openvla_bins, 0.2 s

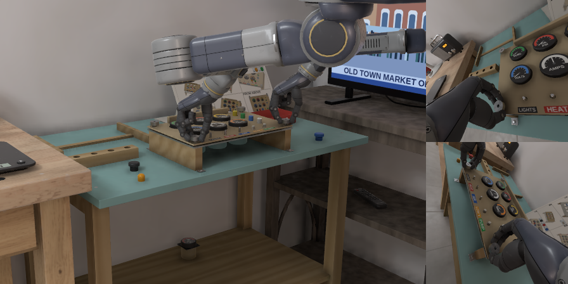R 209 -68 1733, -1 96 27, -99 -5 14, 17, tips 14 29 124, 24 61 125, 7 61 126, -10 40 59, -21 40 53. L -45 -16 1548, -1 96 27, 89 13 -43, 17, tips 16 -30 124, 24 -61 125, 6 -63 125, -10 -41 57, -21 -40 52. Base. Camera 500, 1 -96 -27

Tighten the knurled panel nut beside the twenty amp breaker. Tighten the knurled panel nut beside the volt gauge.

128 128 128 127 179 143 7 128 128 128 128 128 128 128 128 128 128 128 128 128 128 128 128 128 128 127 178 141 5 128 128 128 128 128 128 128 128 128 128 127 127 128 127 127 128 128 128
